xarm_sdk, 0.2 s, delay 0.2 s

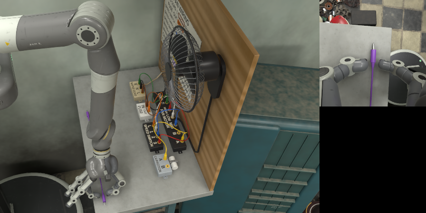R 357 -293 5, -12 -38 -92, -99 12 8, 19, tips 0 -21 156, 30 125 157, 0 21 160, -30 125 157. Base. Camera 222 -960 1211, 30 61 -73, 93 -37 7
arm.set_servo_cartesian([357.4, -293.1, 5.1, 175.0, -23.1, -94.7])
arm.set_gripper_position(103)
arm.move_thumb(0.0, -21.1, 155.7)
arm.move_index(30.3, 124.6, 157.0)
arm.move_middle(0.0, 20.7, 160.2)
arm.move_ring(-30.3, 124.6, 156.6)
base.move(0.0, 0.0, 0.0)

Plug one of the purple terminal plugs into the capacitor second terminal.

arm.set_servo_cartesian([355.8, -291.5, 2.0, 174.6, -22.9, -94.4])
arm.set_gripper_position(61)
arm.move_thumb(0.0, -18.2, 158.2)
arm.move_index(30.3, 124.8, 156.7)
arm.move_middle(0.0, 16.2, 160.2)
arm.move_ring(-30.3, 124.1, 157.4)
